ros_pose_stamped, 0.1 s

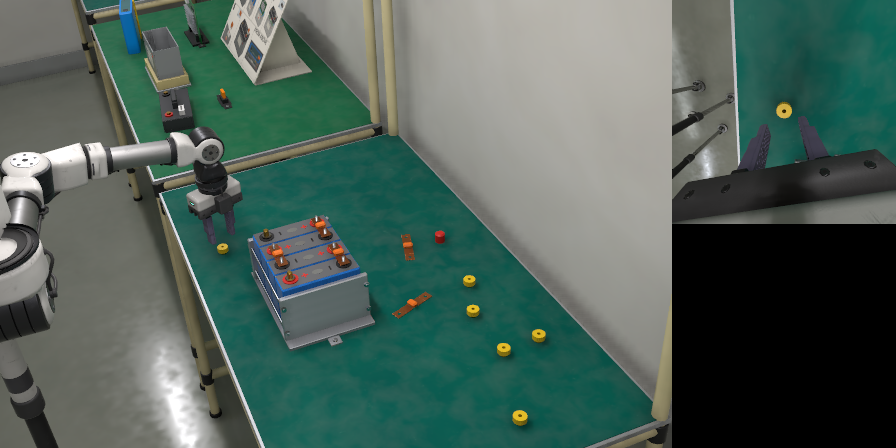R 487 526 60, -1 0 -100, 79 61 -1, 40. Base. Camera 771 -1079 1160, -1 82 -57, 100 -4 -8
pose: {position: {x: 0.4866, y: 0.5262, z: 0.0600}, orientation: {x: -0.440, y: -0.898, z: 0.002, w: 0.006}}
gripper: {position: 0.0398}
base: {forward: 0.0000, left: 0.0000, turn_left: 0.000}

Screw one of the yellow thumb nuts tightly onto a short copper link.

pose: {position: {x: 0.4810, y: 0.5336, z: 0.0460}, orientation: {x: -0.433, y: -0.901, z: 0.004, w: 0.001}}
